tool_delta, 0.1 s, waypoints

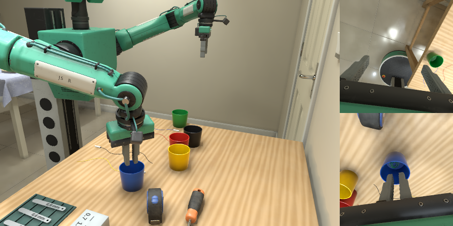R -99 373 607, -6 98 19, -90 3 -44, 12. L 163 180 1243, 0 100 0, -21 0 -98, 110. Camera 467, 1 36 93, 100 -2 0

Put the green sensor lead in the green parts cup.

R498501499500500498500 L499499500500500500500
